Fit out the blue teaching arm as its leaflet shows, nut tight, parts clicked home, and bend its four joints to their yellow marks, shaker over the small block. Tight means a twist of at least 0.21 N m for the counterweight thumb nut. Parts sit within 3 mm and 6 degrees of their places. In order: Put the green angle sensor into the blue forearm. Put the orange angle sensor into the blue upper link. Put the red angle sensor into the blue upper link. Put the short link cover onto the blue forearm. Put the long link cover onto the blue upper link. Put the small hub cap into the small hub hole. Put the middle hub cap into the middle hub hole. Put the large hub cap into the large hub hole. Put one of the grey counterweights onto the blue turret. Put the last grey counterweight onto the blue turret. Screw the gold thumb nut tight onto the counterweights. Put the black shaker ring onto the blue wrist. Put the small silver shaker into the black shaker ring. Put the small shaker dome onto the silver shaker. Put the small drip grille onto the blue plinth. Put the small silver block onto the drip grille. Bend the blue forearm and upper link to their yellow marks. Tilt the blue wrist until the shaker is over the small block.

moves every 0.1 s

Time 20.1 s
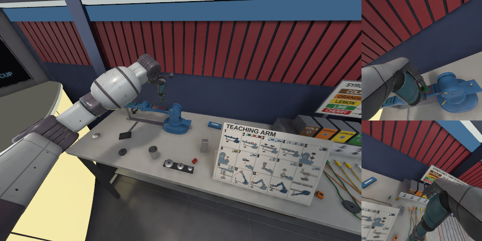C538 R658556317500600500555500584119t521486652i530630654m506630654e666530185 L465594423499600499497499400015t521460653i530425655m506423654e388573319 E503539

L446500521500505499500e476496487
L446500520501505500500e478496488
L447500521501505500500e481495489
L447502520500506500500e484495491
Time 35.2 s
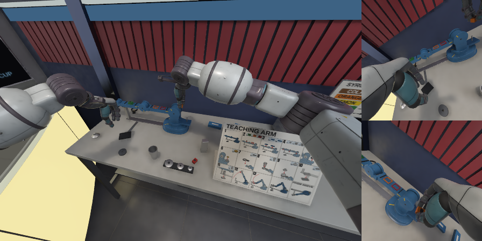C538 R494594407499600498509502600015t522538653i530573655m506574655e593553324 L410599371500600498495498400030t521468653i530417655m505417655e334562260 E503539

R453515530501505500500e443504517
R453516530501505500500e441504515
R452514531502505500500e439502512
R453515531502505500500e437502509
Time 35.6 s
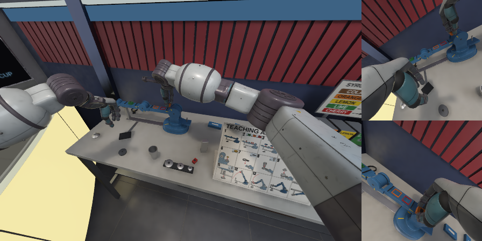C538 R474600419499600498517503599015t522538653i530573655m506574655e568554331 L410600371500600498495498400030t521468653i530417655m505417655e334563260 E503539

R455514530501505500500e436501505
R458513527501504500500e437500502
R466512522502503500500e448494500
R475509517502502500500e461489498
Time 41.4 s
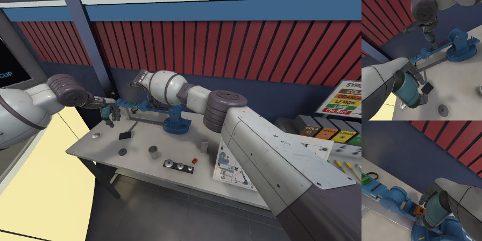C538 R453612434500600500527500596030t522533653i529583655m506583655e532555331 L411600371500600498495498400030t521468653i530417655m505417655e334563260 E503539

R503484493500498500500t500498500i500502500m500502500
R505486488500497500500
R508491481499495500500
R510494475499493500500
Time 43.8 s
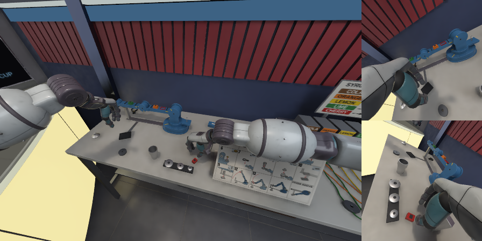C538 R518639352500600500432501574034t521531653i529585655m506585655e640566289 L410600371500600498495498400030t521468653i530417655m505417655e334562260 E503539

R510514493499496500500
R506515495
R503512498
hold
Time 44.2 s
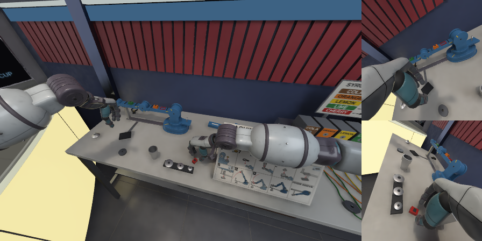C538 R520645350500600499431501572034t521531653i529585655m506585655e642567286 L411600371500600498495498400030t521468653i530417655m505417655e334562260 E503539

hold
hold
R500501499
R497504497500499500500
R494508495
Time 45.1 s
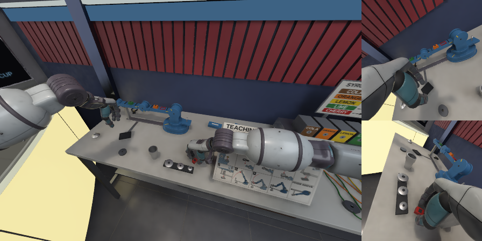C538 R518649348500600499429501571034t521531653i529585655m506585655e640571286 L411600371500600498495498400030t521468653i530417655m505417655e334563260 E503539

R499507499
hold
hold
Rt500502500i500497500m500498500
Rt500505500i500494500m500495500
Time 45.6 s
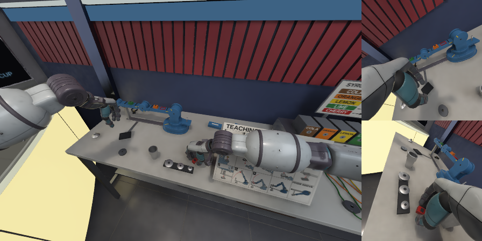C538 R517651347500600499429501571033t521531653i529585655m506585655e640572286 L411600371500600498495498400030t521468653i530417655m505417655e334562260 E503539

Ri500494500m500495500
Rt500504500i500493500m500495500
Rt500503500i500493500m500495500
Rt500503500i500493500m500495500
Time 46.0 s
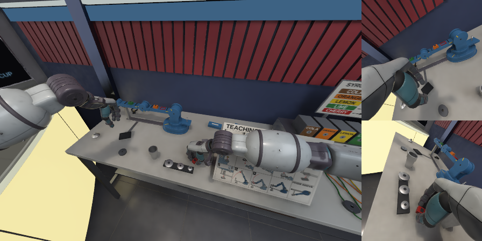C538 R517651347500600499429501571020t522536653i529576655m506578655e640572286 L411600371500600498495498400030t521468653i530417655m505417655e334562260 E503539

Rt500504500i500493499m499495500
Rt500499500i500499499m499495500
Rt500503499i500496499m500499499
Rt501510498i500493498m500499499
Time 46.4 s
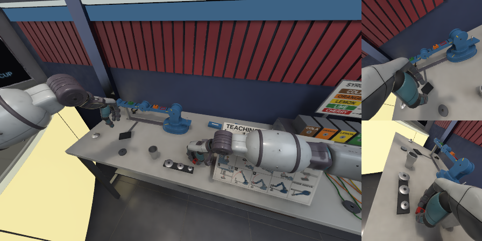C538 R517651348500600499429501571018t521535653i529573655m505574655e640572286 L411600371500600498495498400030t521468653i530417655m505417655e334562260 E503539

Rt501515496i500490497m501498498
Rt501516496i500490496m500496498
Ri500489496m500495498
hold
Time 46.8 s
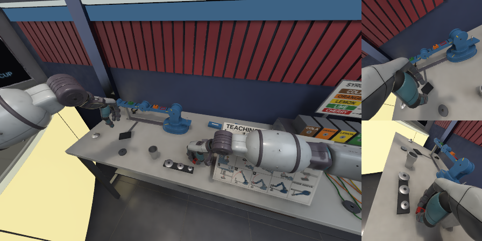C538 R517651347500600499429501571015t521537653i530572655m506575654e640572286 L411600371500600498495498400030t521468653i530417655m505417655e334563260 E503539

hold
R499491502500501501500t502515496
R497482505e500490504
R494478509501503500500e496489508
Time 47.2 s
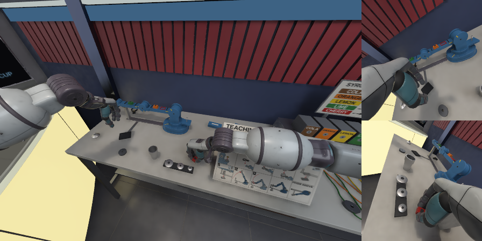C538 R517646349499600499430500572015t521537653i530572655m506574654e640570287 L411600371500600498495498400030t521468653i530417655m505417655e334563260 E503539

R491480513500505499500
R487480520500508500500
R483477527500510500500
R479473533500512500500
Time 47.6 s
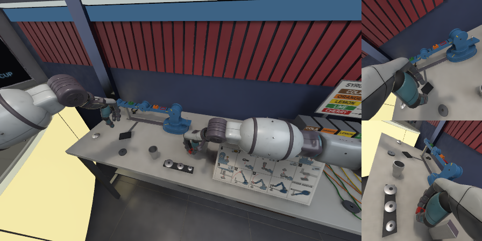C538 R511638358499600499439501580015t521537653i530572655m506574654e635569293 L411600372500600498495498400030t521468653i530417655m505417655e334563260 E503539

R477469537500513499500e471491531
R476468538500514499500e469488532
R475467538501514500500e467488531
R475467538501514500500e465489529
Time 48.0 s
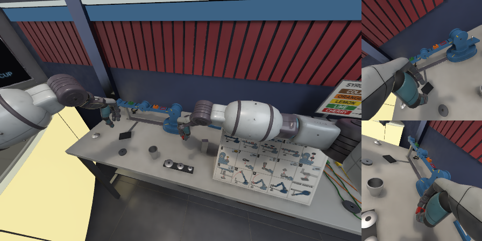C538 R501625374499600499456501590015t521537653i530572655m506574654e622565306 L411600371500600498495498400030t521468653i530417655m505417655e334563260 E503539

R476467539501514499500e463487529
R476467539500514499500e462485528
R476469538500514500500e461485526
R475467538501514500500
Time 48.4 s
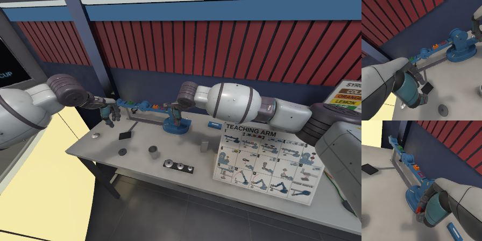C538 R491611390499600498475502597015t521537653i530572655m506574654e607559317 L411600371500600498495498400030t521468653i530417655m505417655e334563260 E503539

R475467539501514499500
R475470539501515499500
R475472540501515500500e452482520
R473482543501515500500e448485518
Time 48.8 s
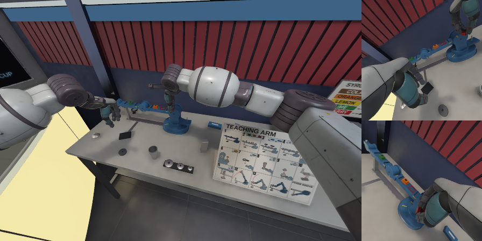C538 R481599406499600498496502600015t521537653i530572655m506574654e588552326 L411600371500600498495498400030t521468653i530417655m505417655e334563260 E503539

R472493545501516499500e442490516
R472508544501515499500e440499513
R474515541502514499500e443503509
R480518534502511499500e452506505
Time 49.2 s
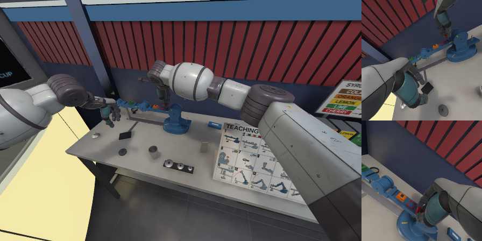C538 R470602423500600497517503599015t521537653i530572655m506574654e564550332 L411600371500600498495498400030t521468653i530417655m505417655e334563260 E503539

R485516525502508500500e462505503
R490512517502506500500
R494511511502504500500
R497513507
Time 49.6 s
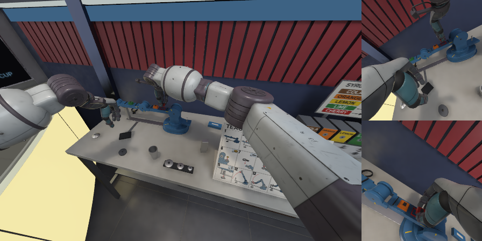C538 R466607430499600498524502597015t521537653i530572655m506574654e551552332 L411600372500600498495498400030t521468653i530417655m505417655e334563260 E503539

R498514505501501500500
R499510503
hold
hold
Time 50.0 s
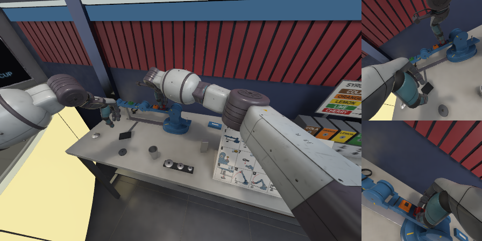C538 R465610431499600499525501597015t521537653i530572655m506574654e549554332 L411600371500600498495498400030t521468653i530417655m505417655e334563260 E503539

hold
hold
hold
R500503500500501500500
R501505499
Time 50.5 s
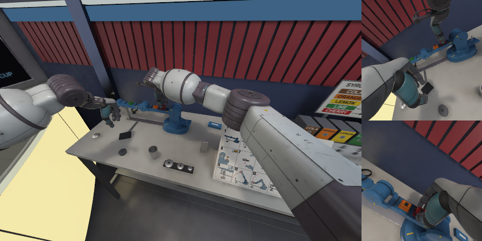C538 R465610431499600499525501597015t521537653i530572655m506574654e549554332 L411600371500600498495498400030t521468653i530417655m505417655e334563260 E503539

R501506499499501500500
R501505499
R499505500
R500506500
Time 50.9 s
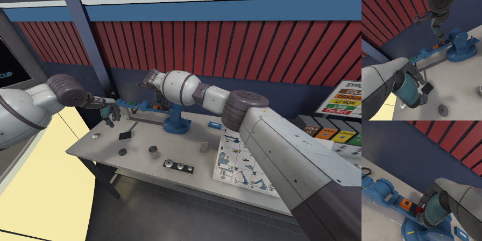C538 R465612431499600498526502596015t522537653i530572655m506574654e549556332 L411600372500600498495498400030t521468653i530417655m505417655e334563260 E503539

R500506500
R501506500
R501507500
R500509500
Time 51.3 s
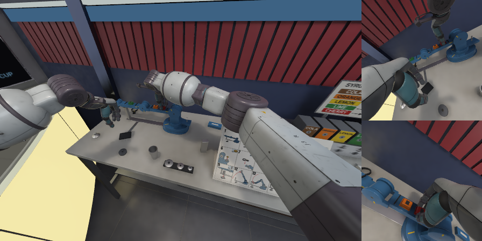C538 R465613431499600499526502596015t522538653i530572655m506574654e549556332 L411600372500600498495498400030t521468653i530417655m505417655e334563260 E503539

R500510500
R500511500
R501513500
R501514500
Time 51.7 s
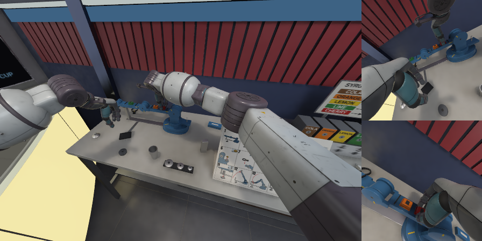C538 R465613432499600499526501596015t522538653i530572655m506574654e548557333 L411600372500600498495498400030t521468653i530417655m505417655e334563261 E503539

R500502502500500500500 L500501502
R500502501
hold
hold
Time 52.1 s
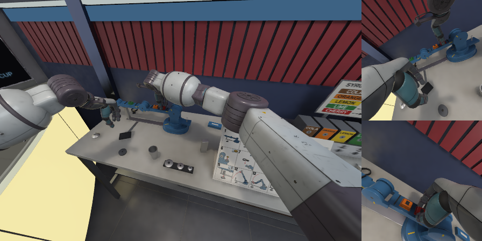C538 R465613431499600499526501596015t522537653i530572655m506574654e549556332 L411600371500600498495498400030t521468653i530417655m505417655e334563260 E503539

hold
hold
R500503500t501516495i499488496
R501504500499500499500t502521494i499485495m501494498
R501505500t502522494
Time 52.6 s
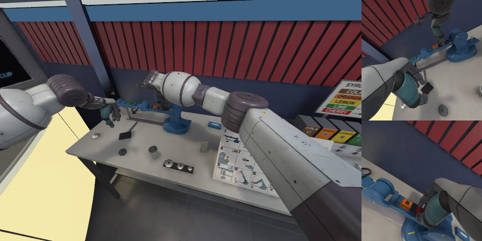C538 R465613431499600499526501596015t522538653i530572655m506574654e549556332 L411600372500600498495498400030t521468653i530417655m505417655e334563260 E503539

R500507500
R500508500i499485494m500494497
R501510500 L500501501
R501511500
